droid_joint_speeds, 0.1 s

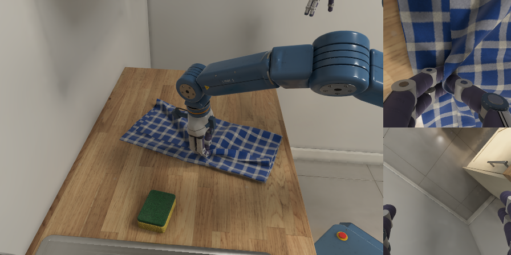R joints 111 4 3 3 -109 -91, 690 -255 227, -4 7 -100, 5 100 7, 126, tips 0 -75 146, 12 74 147, -12 74 147. L joints 144 55 74 -36 -67 90, 504 539 31, 0 -20 -98, 34 -92 19, 0, tips 0 7 147, 12 -4 148, -12 -5 147. Torso joints 705. Camera -14 1048 646, 60 -53 -60, -65 -76 2

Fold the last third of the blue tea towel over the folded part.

[-0.04, 0.00, -0.08, 0.00, -0.04, 0.00, 0.00, 0.000, 0.000, 0.000, 0.000, 0.000, 0.000, 0.000, 0.000, 0.000, 0.01, 0.01, 0.01, -0.01, 0.00, 0.00, 0.92, 0.000, 0.120, 0.010, 0.000, -0.120, 0.010, 0.000, -0.120, 0.010, 0.000]
